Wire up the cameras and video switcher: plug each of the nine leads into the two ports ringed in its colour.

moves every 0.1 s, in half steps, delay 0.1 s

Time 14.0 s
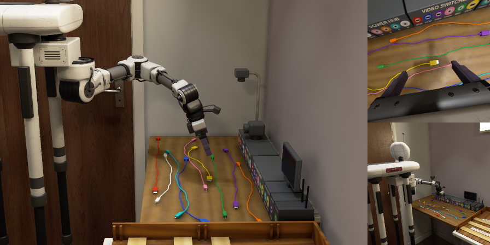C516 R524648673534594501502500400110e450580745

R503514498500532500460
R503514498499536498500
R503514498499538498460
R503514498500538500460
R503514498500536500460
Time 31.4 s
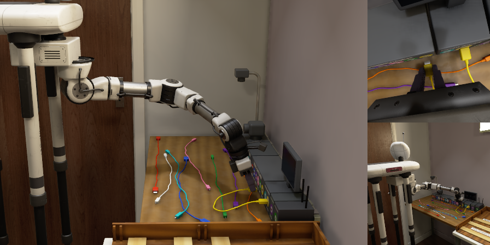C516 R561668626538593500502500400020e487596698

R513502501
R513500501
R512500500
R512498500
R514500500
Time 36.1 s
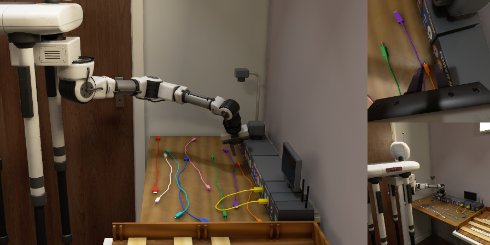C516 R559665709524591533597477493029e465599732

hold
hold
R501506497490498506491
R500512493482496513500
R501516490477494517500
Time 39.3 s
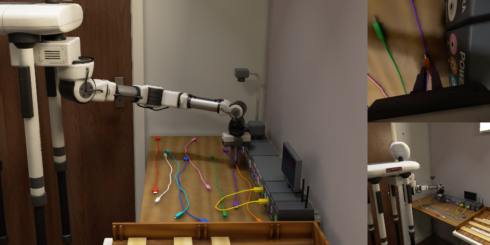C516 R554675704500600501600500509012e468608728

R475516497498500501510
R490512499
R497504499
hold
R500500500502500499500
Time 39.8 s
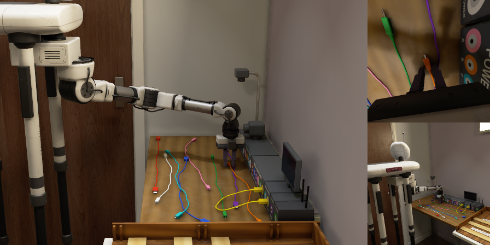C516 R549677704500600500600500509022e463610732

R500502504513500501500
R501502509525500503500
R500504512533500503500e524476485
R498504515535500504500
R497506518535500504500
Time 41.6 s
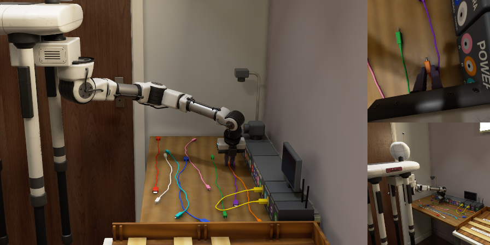C516 R548677708497593536600500508012e470605726

R498472504498502501500
R497454518500512500500e488468522
R493448530500524500500
R491460541500532500500
R489478547500536500500
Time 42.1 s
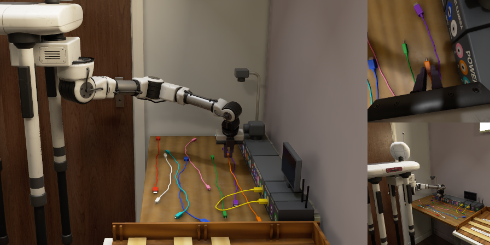C516 R547668712502593535600500496012e467599730

R489488550501538502500
R490490549501538502500
R490490549500538500500e458480535
R489490547500538500500
R489490547500538500500
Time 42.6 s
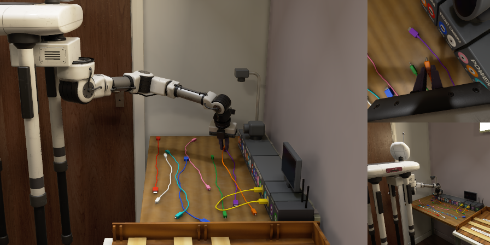C516 R545665724512593534594500466012e456595741

R491492546500538500500
R492492547500536500500
R495492548500536500500
R496492547500538500500e461492520
R498494546500538500500e466490517
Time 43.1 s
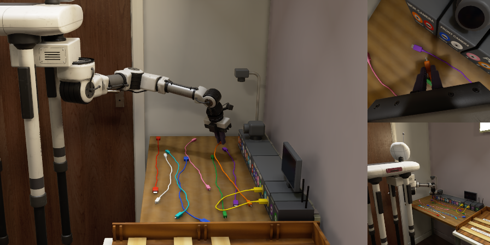C516 R543663738524593527575500433012e444593748

R500496545500538500500e471496514
R503498546500538500500e474502511
R505496546500538500500e478500509
R509498544500538500500
R509498544500538500500
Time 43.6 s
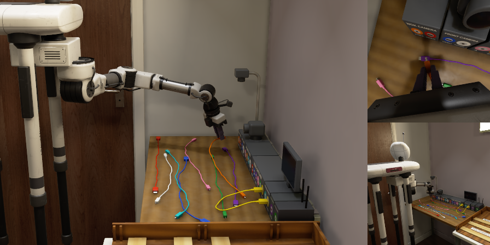C516 R544662749531593518550500413012e437592752

R510502543500538500500
R515504543502538499500
R519508542502538499500
R527516540500534500500
R534526535500530500500
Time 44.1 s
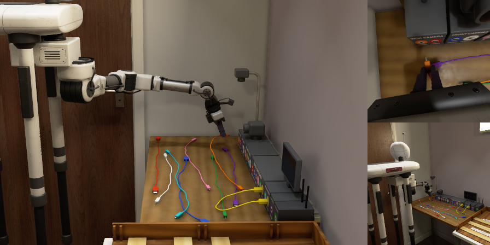C516 R548662760535593506517500402012e437596752

R534530524502520499500e546514479
R528530511e535512480
R518518503502502499500
R510508501
hold
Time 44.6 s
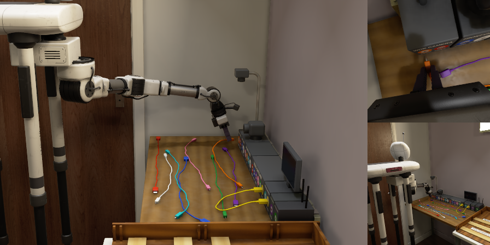C516 R555669765536593501502500400012e446601747

hold
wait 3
R504500500498502501500
R509498499
R512500497
R513500499
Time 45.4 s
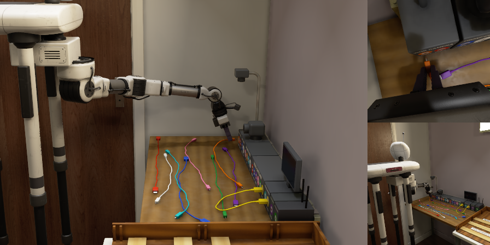C516 R556669765536593500502499400012e448601745

R512500500
R510498501
R512500500
R514500500
R519502500501500497500
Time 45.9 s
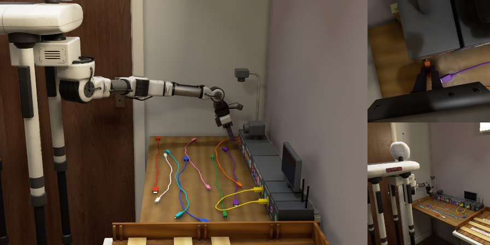C516 R559669765536593500502499400012e451601743

R523502500501500494500
hold
R514502500
hold
hold
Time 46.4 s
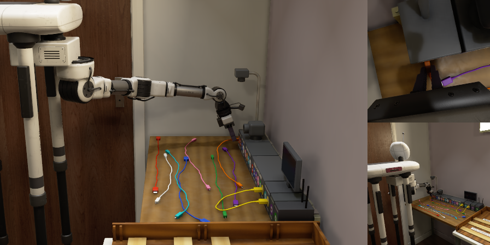C516 R561669765536593500502499400012e454602741

R507500500501500497500
R501500502500500500510
R500500500500500500508
hold
hold
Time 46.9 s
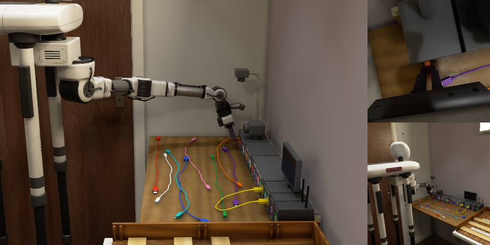C516 R561669765535594500502499400012e454601742

hold
hold
R498498501
R494482501
R490466495500502500500
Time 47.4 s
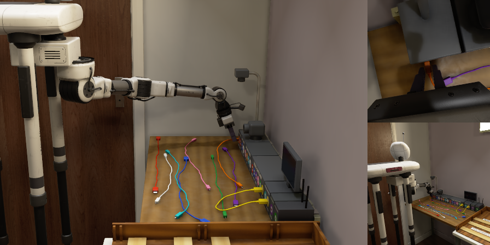C516 R561669765536593500502499400020e453601742

R488458465500510500500e473472521
R487462435500520500500
R491476407500530500500
R496490389500536500500e488496507
R498498381500540500500e498500501
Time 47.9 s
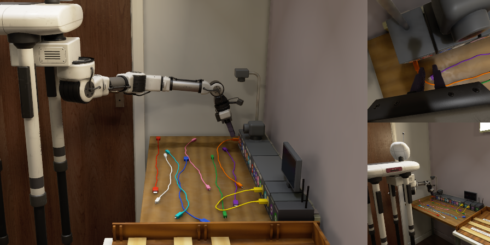C516 R558660753536593496489500401020e447597747

R498500381501540502500e507500496
R497500382498538501500e510504494
R498500383498538501500e515504490
R498500383500538500500e520504487
R498500381500538500500e527504483
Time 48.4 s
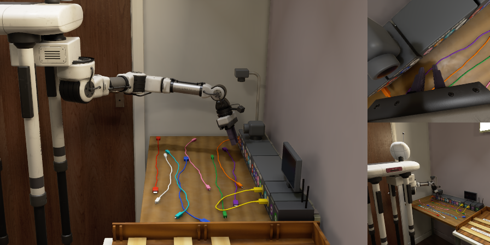C516 R557660722532593484455500411020e449597746

R497500382498538501500e534502479
R497502382498538501500e536504475
R498502383500538500500e539506471
R497506382500538500500e541508467
R496510384500538500500e543510463
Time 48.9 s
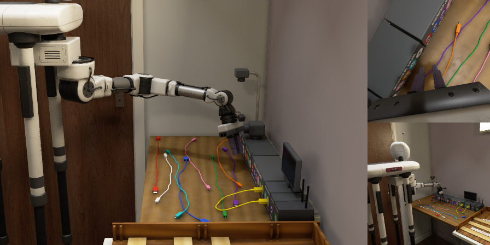C516 R555660690524594474427500432020e457598740

R494514386500538500500e546508460
R496516392500536500500
R498516402500532500500
R497514424500524500500
R499510449500516500500
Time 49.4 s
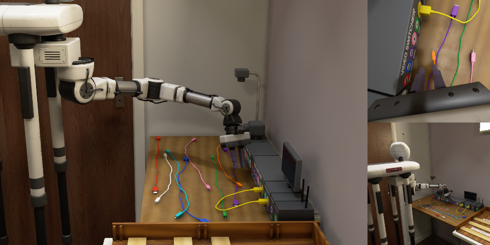C516 R554663664515594468410500457020e469601729

R500506477500508500500
R500502493
hold
hold
hold
R499512498500498500500e498498501
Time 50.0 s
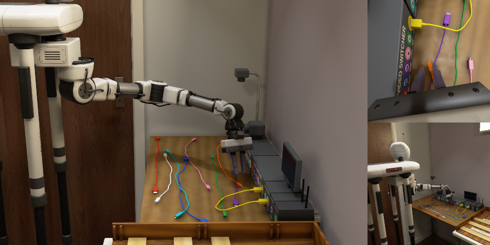C516 R553665654512594467406500467020e472602725

R500526496500496500500
R500540496500494500500
R498548497
R499540498
R500528500
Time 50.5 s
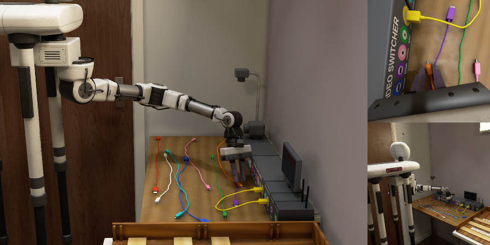C516 R553674654513594467407500464020e471605724

R501514502
hold
hold
R500500500500500500480
hold
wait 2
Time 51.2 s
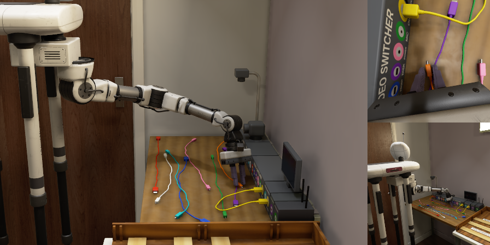C516 R553676654513594467407500464014e471608723

hold
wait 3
R498482501
R496464505500496500500e496476512
R487450520500486500500e483468529
R477448538498476501500e470470542
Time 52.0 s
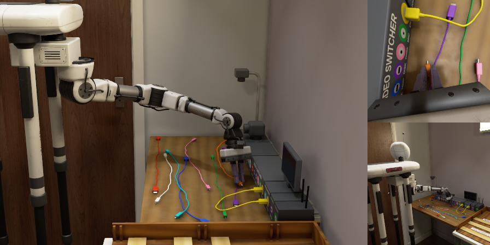C516 R553673654513594468407500463012e471605725

R467462553498468501500e452474556
R464476560500464500500
R461488562500462500500
R462490564500462500500
R467490563500462500500
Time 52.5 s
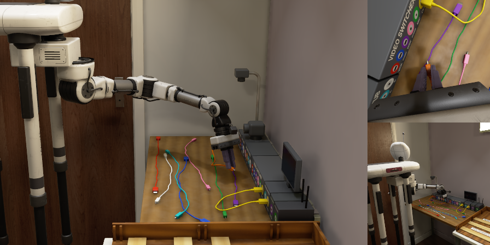C516 R545664668522593472422500438012e459599738

R473490562500462500500
R482492561501462502500e459484528
R489494561501462502500e466486521
R501494561500462500500e475488516
R509496560500462500500
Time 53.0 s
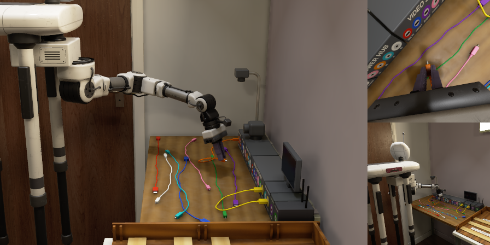C516 R539662683530594481445500416012e447597747

R518498559500462500500
R527498558500462500500
R536502558500462500500
R544504555500462500500
R551514548500466500500e527504483
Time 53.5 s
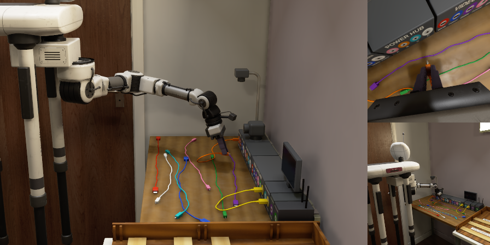C516 R545661700535594493481500402012e445596748

R555524539502472499500e537506477
R548530524502484499500e533512477
R535530511502494499500e528514480
R521518503
R509508499
